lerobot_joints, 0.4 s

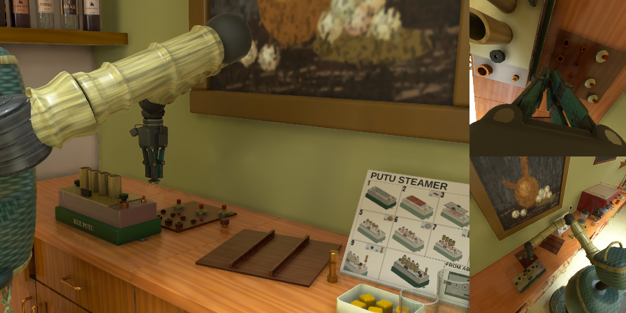R joints 113 14 65 103 -71 -67 -11, 660 120 177, 0 0 -100, 100 2 0, 8. Torso joints 727. Base. Camera -324 -1175 536, 71 68 -19, 69 -72 1
{"j1.pos": 113.1, "j2.pos": 14.1, "j3.pos": 64.8, "j4.pos": 102.8, "j5.pos": -70.7, "j6.pos": -67.3, "j7.pos": -11.4, "grip.pos": 7, "t1.pos": 726.8, "forward.pos": 0.0, "left.pos": 0.0, "turn_left.pos": 0.0}

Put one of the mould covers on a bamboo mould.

{"j1.pos": 117.5, "j2.pos": 10.7, "j3.pos": 69.1, "j4.pos": 107.6, "j5.pos": -66.7, "j6.pos": -68.5, "j7.pos": -3.9, "grip.pos": 5, "t1.pos": 726.3, "forward.pos": 0.0, "left.pos": 0.0, "turn_left.pos": 0.0}
